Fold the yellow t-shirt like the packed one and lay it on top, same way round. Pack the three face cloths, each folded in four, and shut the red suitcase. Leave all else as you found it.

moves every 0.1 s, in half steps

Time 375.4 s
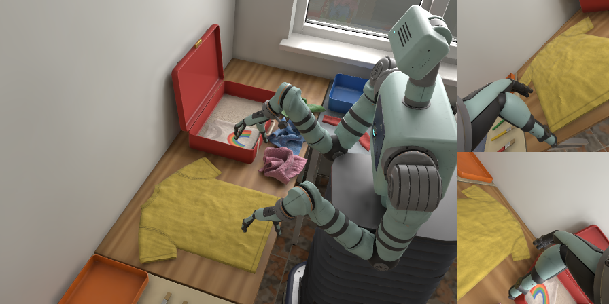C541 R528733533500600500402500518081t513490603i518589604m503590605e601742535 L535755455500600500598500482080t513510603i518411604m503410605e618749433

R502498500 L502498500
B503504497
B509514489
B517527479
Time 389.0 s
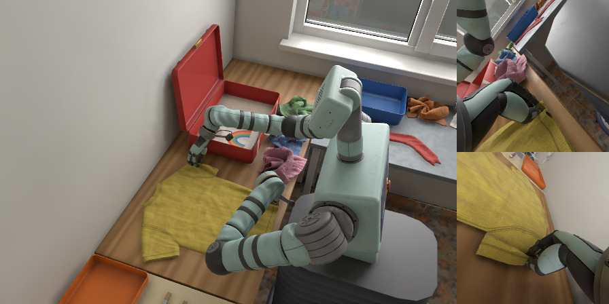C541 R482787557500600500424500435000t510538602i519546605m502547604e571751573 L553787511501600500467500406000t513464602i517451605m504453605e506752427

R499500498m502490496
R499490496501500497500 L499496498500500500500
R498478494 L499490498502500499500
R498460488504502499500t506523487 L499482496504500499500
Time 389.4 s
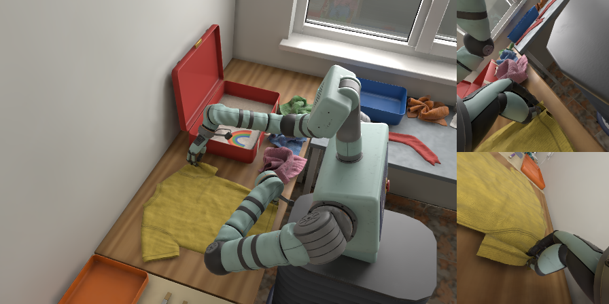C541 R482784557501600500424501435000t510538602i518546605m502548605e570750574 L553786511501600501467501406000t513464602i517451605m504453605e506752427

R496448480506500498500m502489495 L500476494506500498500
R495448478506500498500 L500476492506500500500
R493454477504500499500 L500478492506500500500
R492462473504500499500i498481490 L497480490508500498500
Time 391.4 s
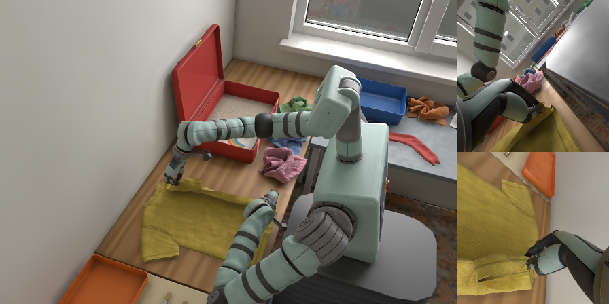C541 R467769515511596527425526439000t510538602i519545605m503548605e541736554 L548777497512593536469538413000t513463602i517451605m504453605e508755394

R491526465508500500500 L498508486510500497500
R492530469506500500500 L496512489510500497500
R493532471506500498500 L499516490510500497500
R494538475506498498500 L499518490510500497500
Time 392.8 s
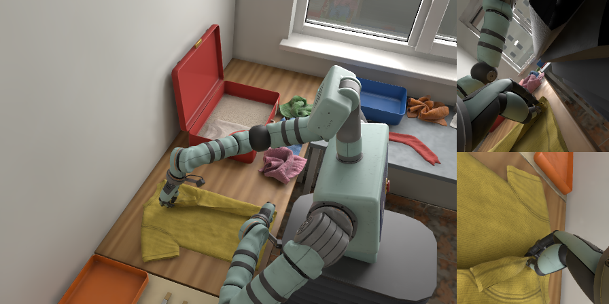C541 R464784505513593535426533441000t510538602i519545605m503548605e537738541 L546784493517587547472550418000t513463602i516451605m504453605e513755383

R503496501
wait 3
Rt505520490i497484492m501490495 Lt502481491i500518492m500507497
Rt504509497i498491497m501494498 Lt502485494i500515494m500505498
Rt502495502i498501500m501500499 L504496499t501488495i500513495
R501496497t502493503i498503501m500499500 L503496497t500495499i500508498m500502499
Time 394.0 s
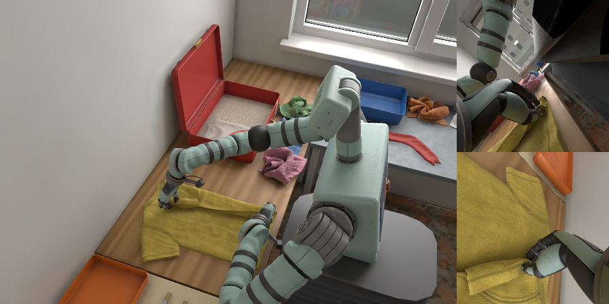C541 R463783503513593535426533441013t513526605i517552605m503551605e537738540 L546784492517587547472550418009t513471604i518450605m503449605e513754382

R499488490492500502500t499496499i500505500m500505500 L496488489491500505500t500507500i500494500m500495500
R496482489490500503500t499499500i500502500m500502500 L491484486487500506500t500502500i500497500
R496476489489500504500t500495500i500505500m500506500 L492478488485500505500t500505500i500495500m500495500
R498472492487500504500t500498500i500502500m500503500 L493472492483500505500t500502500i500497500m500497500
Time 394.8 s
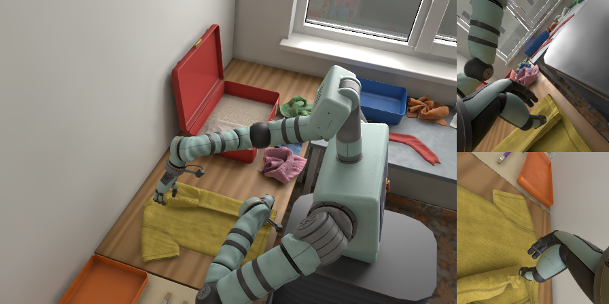C541 R461774501507598517425516436029t513519604i517560605m503560605e538738544 L543774489508597522468523408028t512481604i518440605m503440605e501745392

R503482510490500503500 L502482508489500504500
hold
Ri500501500
hold
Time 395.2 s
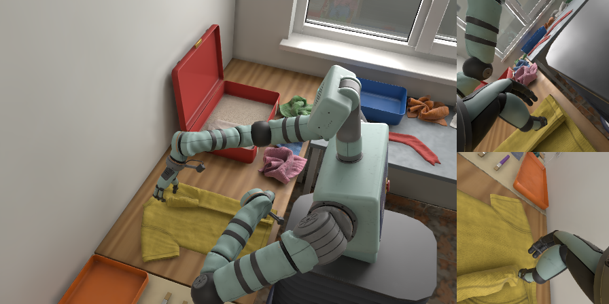C541 R461772503506599513424513436034t512516604i517562605m503562605e539738546 L543773489506598517467518407033t512484604i518438605m503437605e499743397

hold
R513496509 L491496492499498503500
R530492522498498501500t500501500 L476492478496496501500m500501500
R550490539496494501500i500499500 L457488463494494502500
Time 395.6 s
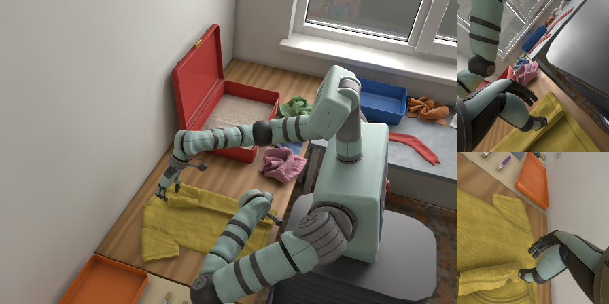C541 R464772505505599512425512435034t512516604i517563605m503562605e541739549 L540772487506599515469516406033t512484604i518438605m503437605e498741393

R568488552494492502500 L439488452492490502500t500499500
R578488555492490502500t500503500i500498500m500499500 L430488450490488503500i500501500
R579490553492490500500t500501500i500499500 L428488457489488504500i500499500
R577490547492490500500t500503500i500498500 L429490466488488502500t501497500i500501500m500501500
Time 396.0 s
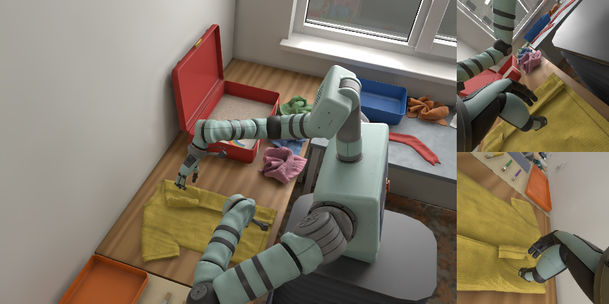C541 R479770516502600508429507430031t513518604i517561605m503562605e554744565 L525770476503600509476509403032t512483604i518438605m503438605e497728380

R576492541492490500500t500499500i501500500 L430490476490488503500t501493499i500504500m500502500
R573494532492490500500t500499500m500499500 L433492487490490503500t500498500i500501500m501500500
R572494522492490500500t500499500i500499500 L435494499490490503500t500501500m501500500
R569496512494490500500i500499500e552512526 L435496512492488502500i500499500m500501500
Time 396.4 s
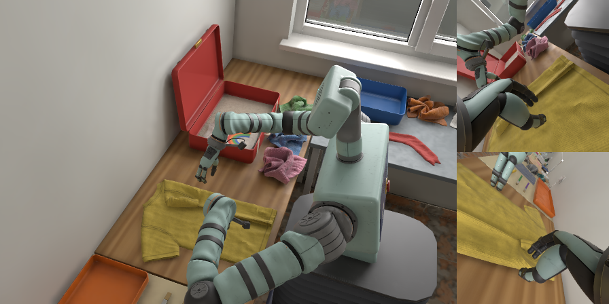C541 R495769523500600502435501424031t513518604i518561605m503561605e569747575 L509769473501600502484502401028t513480604i518440605m504439605e496720377

R568498504497490497500e546510519 L436498522496488501500m499500500
R568498498499490498500t500503500i500499500m500499500 L435500533499488503500t500498500i500501500
R569498493499490498500t501507499i500496500m500498500 L433500542499486503500t501493499i500504500m500501500
R570500491499490498500t500502500i500499500m500499500 L433500548501486502500t500499500i500501500m501500500
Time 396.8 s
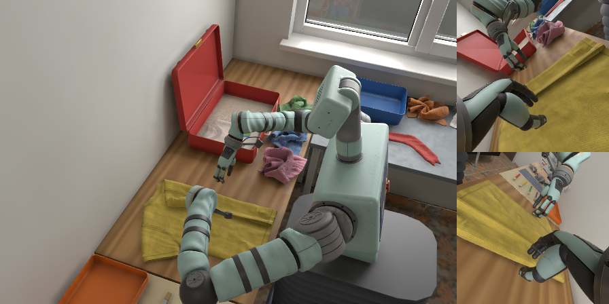C541 R510769523500600501440501420027t513520604i518559605m503560605e580748580 L494769480501600499494500400027t513479604i518440605m503439605e493720384

R570502491499490498500 L433500554501488502500t500495499i500503499m501503499
R570502489499490498500e547506509 L432502559501488502500t499503500i500499500m500501500
R569504485499490498500m500499500e544508505 L435504562501488502500m500500501
R564504484500490500500 L442504562501488502500t500501500i500499500m500499500
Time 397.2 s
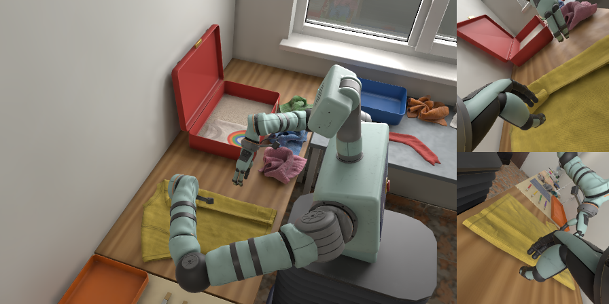C541 R525770520500600501447501415026t513520604i518559605m503559605e590749583 L478770493501600499503499400025t513479604i518441605m504441605e490722398

R560504484500492500500 L447506560501488502500t501495500i500503500m500501500
R554506479499492498500 L454506560501490502500t500499500i500501500m500501500
R550512472499492498500 L459510563t500496500i500503500m500502500
R546516465500492500500i500499500e521524485 L464518566t500503500i500499500m500501500
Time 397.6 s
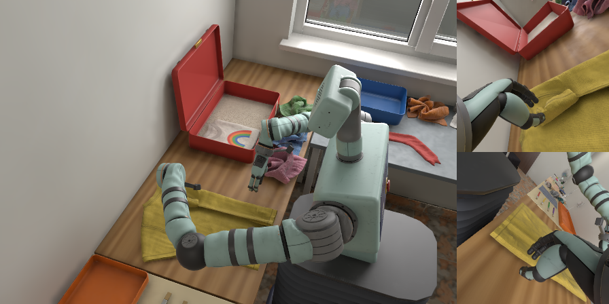C541 R537772516500600501452501412026t513520604i518559605m503558605e598750583 L467772507501600499510499400022t513477604i518443605m504441605e489723414

R541522458500494500500e516534476 L469524570
R535528451499494498500t500503500i500498500m500499500e508536472 L475528575
R532530446499492498500t500501500i500499500e502540466 L478530578
R524526451e502536466 L486528569
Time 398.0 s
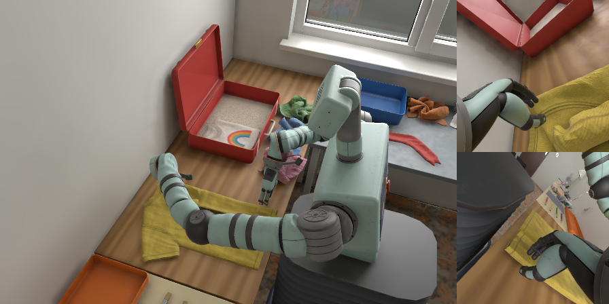C541 R545779506501600501457501410023t513522604i518557605m503558605e601758577 L460779523502600499510499400024t513479604i518442605m504442605e494726436

R517520461498496501500i500501500e502528472 L493522552
R511512476 L499512530
R505504488 L504504511
hold
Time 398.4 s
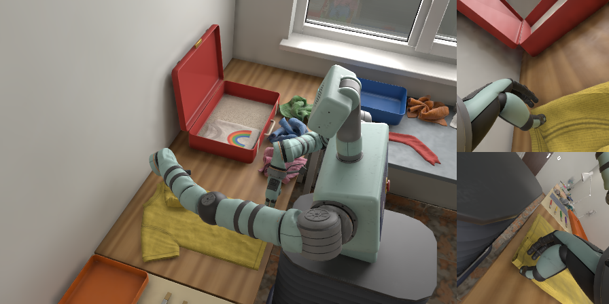C541 R548782500501600500458500409024t513521604i518558605m503558605e601762573 L459783531501600499510499400025t513479604i518442605m504442605e500726449

hold
hold
hold
L503496495
L502496493
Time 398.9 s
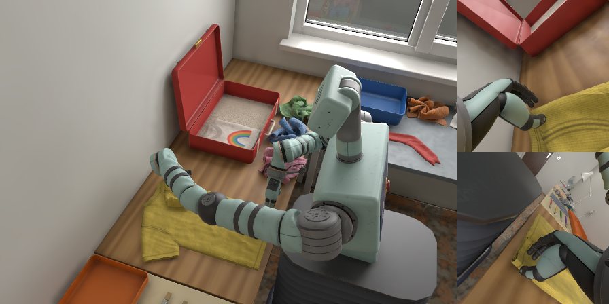C541 R548782500501600500458500409024t513521604i518558605m503558605e601762573 L459783531500600499510499400025t513479604i518442605m504442605e500726449

R499498498
hold
hold
hold
R501502497 L505500496
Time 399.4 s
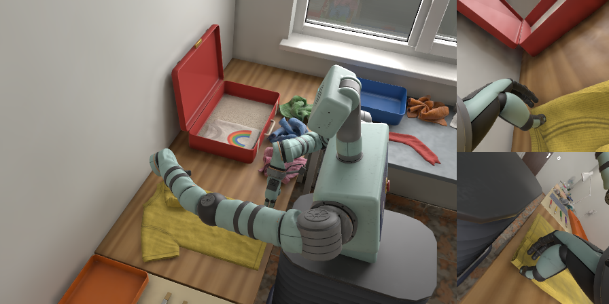C541 R548782500501600500458500409024t513521604i518558605m503558605e601762573 L459783531500600499510499400025t513479604i518442605m504442605e500726448

R501508497 L505506496
R501510497 L503508497
R501510497 L501508497
R502510499 L504508499
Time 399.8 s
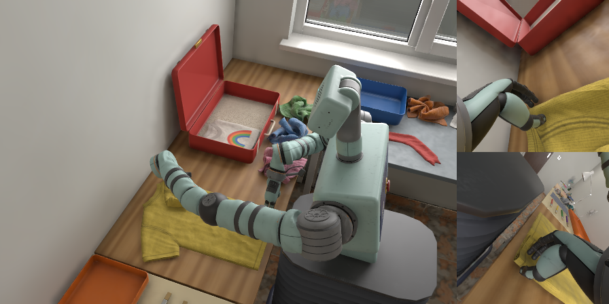C541 R548785500501600500458500409024t513521604i518558605m503558605e603763572 L459785531500600499510499400025t513479604i518442605m504442605e501727450

R502510499 L504508499t500495500i500503500m500502500
Lt501490498i500506499m500503499
Lt501487497i500507498m500504499
L503500497t501490498i500505499m500504499
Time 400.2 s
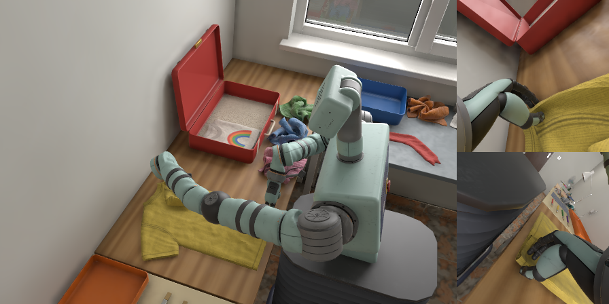C541 R548786500500600500458500409024t513521604i518558605m503557605e604763571 L459786531500600499510499400014t513473603i518447604m504444604e502727451

Lt500498500i500501500m500502500
Rm500501500 Lt500502501i500499501
Ri499500500m500501501
Lt499504501
L503500495i500499500
Lt499504501
Ri500499501 Lt500504502i500499501m500500501
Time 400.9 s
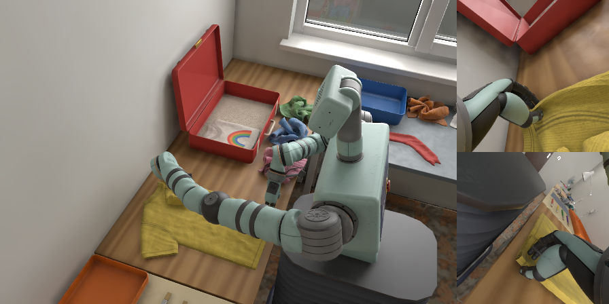C541 R548786500500600499458500409024t513521604i517558606m503557605e604763571 L459787531500600500510500400012t513471603i518446605m504446605e502727451

Lt500505502i500499501
hold
Ri501500500m500501500 L501502496t500504501m500501500
Li500501500
hold
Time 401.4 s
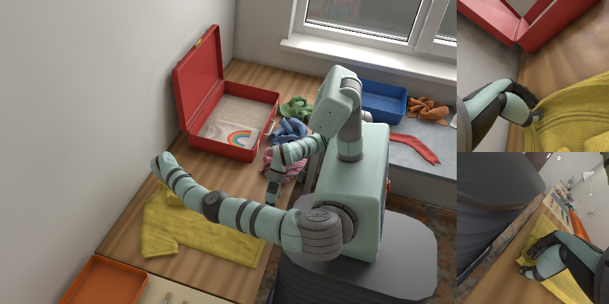C541 R548786500500600499458500409024t513521604i518558606m503558605e604763571 L459787531500600499510499400012t514471603i518446605m504446605e502727452

L503500495
Rm500501501
Ri500498500
R501502497t500503499i500497499m500499500
R501500496t500507498i500494498m500498499 L504500492
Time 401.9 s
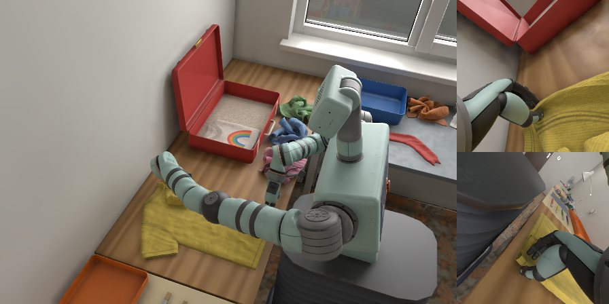C541 R548786500500600499458500409023t513522604i518557606m503557605e604763571 L459786531500600499510499400012t513471603i518446605m504446605e502727451

R501500496t501514496i499490497m500496498 L503500491t499504501i500499500m500499500
R498500494t502520494i499486496m500494498 L501500491i500501500m500501500
R498500494t503524490i499484494m500492497 L501500491t500502501i500502500
R499500496t502520491i500486494m500493498 L503500491t500497499i500506498m500503499
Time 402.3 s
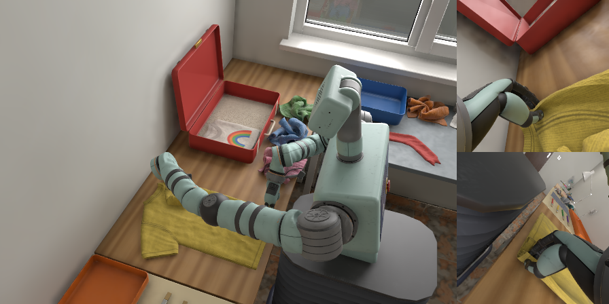C541 R547786499501600500458500409002t514535601i517548603m503551603e603764571 L459787530500600499510499400012t513471603i518447605m504447605e501728449

R501500496t502518491i500485494m500494498 L503500491t501489497i499511497m500505498
R500500494i499485494 L503500491t502482493i499515494m500508497
R500500494t503518491i497484494m501495499 L503500491t503478490i499515493m500509496
R500502494m501495499 Lt503478490i499515493m500508497
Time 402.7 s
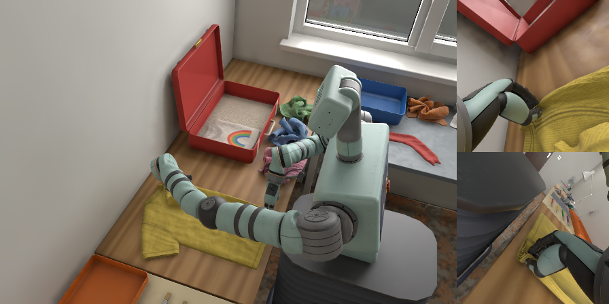C541 R547787498501600500458500409000t512537601i517548604m503548602e603764570 L460787529500600499510499400001t513466602i517452604m504451604e500728447

R499502496t504520490i499483493m501494499 L502500493t503478489i500516493m500508497
R499500496i502482492m500494498 L502502493t504478488i501518492
R499502496t505522489 Lt505477488m501508497
Ri499482491m500493497 Li503519492
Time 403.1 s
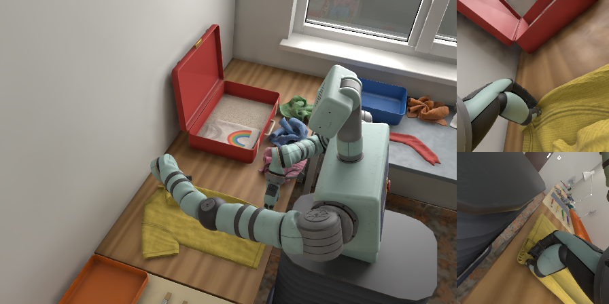C541 R547787498501600499458500409000t511536601i516547604m504547603e602764570 L460787529500600500510500400000t513465602i516452604m503453604e500728447

L503502495
Ri500481491 L503502495t503476487i500520491m500509496
R501500497t504523488
Rm500493497
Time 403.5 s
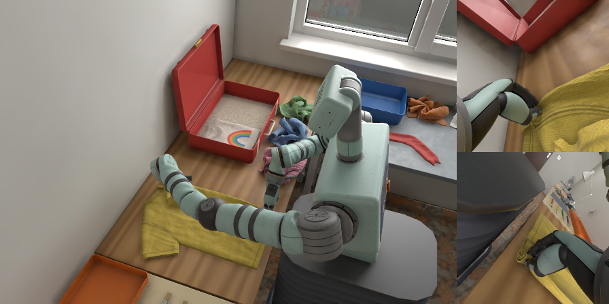C541 R547786498501600500458500409000t513536602i519547604m504547603e602764570 L459787529500600500510500400000t514466602i518453605m504453604e500728446

Lt503475487
Ri497481491m500492497
hold
Rt504524487 Lm500509496
Ri497480490m501492496
hold
Lt503474486i498520490
R499500498502500499500 L503500495
